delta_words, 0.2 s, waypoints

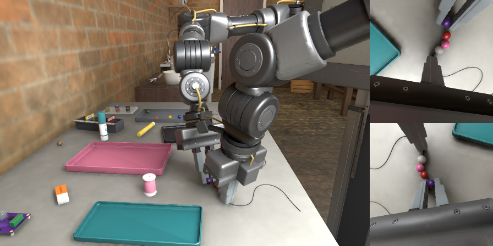R 45 314 521, 13 93 -34, -93 0 -38, 15. L 79 316 446, -10 97 23, 85 -4 52, 0. Base. Camera 331, -1 33 95, 100 2 0

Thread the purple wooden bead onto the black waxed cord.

R left 1 away 1 tipaway 0 close 5 L away 1 tipaway 0 B500500500
